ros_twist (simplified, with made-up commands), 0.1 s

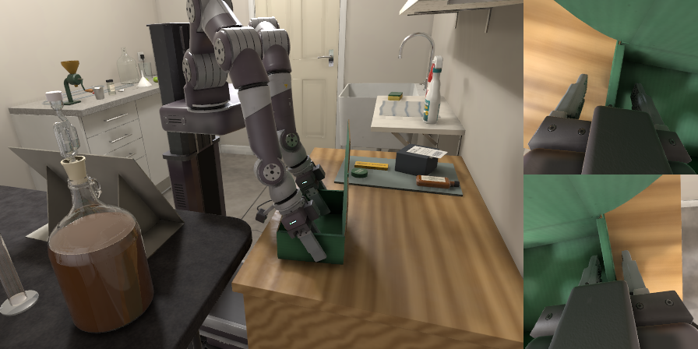R 429 -380 35, 51 3 -86, 16 -99 6, 34. L 389 -150 34, 48 14 -87, 17 -98 -6, 69. Base. Camera 578 -1034 519, -37 84 -40, 92 38 -5

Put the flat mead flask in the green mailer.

right_twist: {linear: {x: -0.008, y: -0.006, z: 0.032}, angular: {x: 0.01, y: 0.20, z: 0.00}}
right_gripper: {position: 0.034}
left_twist: {linear: {x: 0.000, y: 0.002, z: 0.077}, angular: {x: 0.00, y: 0.00, z: 0.00}}
left_gripper: {position: 0.069}
cmd_vel: {linear: {x: 0.000, y: 0.000}, angular: {z: 0.00}}
